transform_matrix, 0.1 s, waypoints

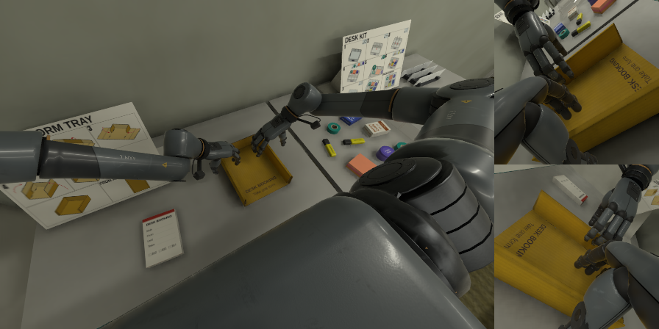R 445 -313 60, 0 4 -100, 9 100 4, 96, tips 17 -12 122, 29 103 124, 6 106 125, -18 104 121. L 449 -125 62, 2 -4 -100, -10 99 -4, 62, tips 17 -8 124, 27 -86 125, 6 -86 125, -16 -86 121. Base. Head -28 58. Camera 112 -33 617, 47 -25 -85, -47 -88 0
right matrix: -0.996 0.090 0.004 0.445 0.090 0.995 0.041 -0.313 0.000 0.042 -0.999 0.060; gripper: 0.096; thumb: 0.017 -0.012 0.122; index: 0.029 0.103 0.124; middle: 0.006 0.106 0.125; ring: -0.018 0.104 0.121
left matrix: -0.995 -0.100 0.018 0.449 -0.101 0.994 -0.036 -0.125 -0.015 -0.037 -0.999 0.062; gripper: 0.062; thumb: 0.017 -0.008 0.124; index: 0.027 -0.086 0.125; middle: 0.006 -0.086 0.125; ring: -0.016 -0.086 0.121
base: 0.000 0.000 0.000
head: -0.489 1.011

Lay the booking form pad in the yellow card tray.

right matrix: -0.997 0.072 -0.002 0.447 0.072 0.997 0.003 -0.303 0.002 0.003 -1.000 0.077; thumb: 0.017 -0.013 0.122; index: 0.029 0.106 0.123; middle: 0.006 0.107 0.124; ring: -0.018 0.107 0.121
left matrix: -0.994 -0.112 0.017 0.450 -0.112 0.994 0.003 -0.121 -0.017 0.001 -1.000 0.082; index: 0.027 -0.087 0.124
base: 0.000 0.000 0.001
head: -0.488 0.998
